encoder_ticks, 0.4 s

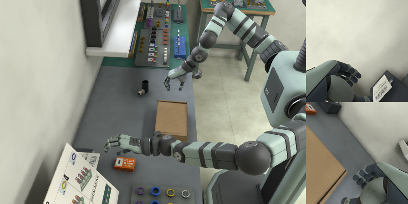R joints 120 36 69 117 70 15 -9, 501 -150 139, -3 2 -100, 100 -3 -3, 40, tips 13 13 104, 18 66 105, 3 66 105, -11 66 102. L joints 101 41 51 85 -12 40 -69, 723 232 144, 71 -1 -71, -71 1 -71, 40, tips 13 -13 104, 18 -66 105, 3 -66 105, -11 -66 102. Torso joints 655. Base. Camera 573 873 936, 2 -76 -66, -100 -5 3
3415,2459,2830,3382,2848,2216,1949,40,13,13,104,18,66,105,3,66,105,-11,66,102,3194,2518,2625,3018,1915,2501,1264,40,13,-13,104,18,-66,105,3,-66,105,-11,-66,102,655,0,0,2048

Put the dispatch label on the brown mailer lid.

3415,2458,2831,3382,2848,2216,1950,40,13,14,105,18,65,105,3,66,104,-10,66,102,3194,2519,2625,3018,1914,2501,1264,40,13,-13,104,18,-66,105,3,-66,105,-11,-66,102,655,0,0,2049
